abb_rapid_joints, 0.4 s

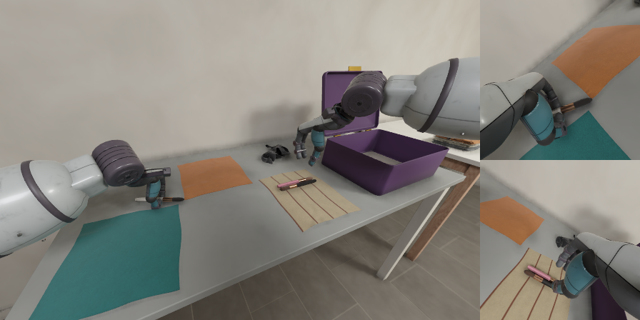R joints -2 108 47 113 83 -57 37, 734 -399 938, 1 1 -100, 100 9 1, 34, tips 21 31 153, 30 85 154, 5 86 154. L joints 112 44 -73 110 49 -79 59, 809 115 799, 1 0 -100, -100 8 -1, 3, tips 24 -40 133, 27 -72 135, 8 -54 81. Torso joints 238. Base. Head -16 28. Camera 278 -25 1212, 85 -24 -47, -28 -96 0
T_ROB_R: MoveAbsJ [-2.4,107.8,46.7,113.2,82.8,-57.2,37.1], vmax, fine, tool0;
T_ROB_R: g_MoveTo 33.8;
T_ROB_R: Set_thumb [21.0,31.0,153.2];
T_ROB_R: Set_index [30.2,84.7,154.4];
T_ROB_R: Set_middle [5.4,85.6,153.9];
T_ROB_L: MoveAbsJ [112.1,44.1,-72.7,109.7,49.2,-79.1,58.9], vmax, fine, tool0;
T_ROB_L: g_MoveTo 2.6;
T_ROB_L: Set_thumb [24.3,-40.2,133.2];
T_ROB_L: Set_index [27.3,-72.3,135.0];
T_ROB_L: Set_middle [8.5,-53.9,81.1];
Set_torso [238.0];
Set_base [0.0,0.0,0.0];
Set_head [-16.1,27.8];

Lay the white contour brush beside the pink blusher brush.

T_ROB_R: g_MoveTo 33.4;
T_ROB_R: Set_thumb [21.2,30.9,153.2];
T_ROB_R: Set_index [30.2,84.8,154.4];
T_ROB_L: MoveAbsJ [112.4,44.0,-72.5,109.7,49.5,-79.4,58.7], vmax, fine, tool0;
T_ROB_L: g_MoveTo 0.0;
T_ROB_L: Set_thumb [25.0,-44.2,131.9];
T_ROB_L: Set_index [27.8,-68.9,134.0];
T_ROB_L: Set_middle [8.5,-56.0,78.5];
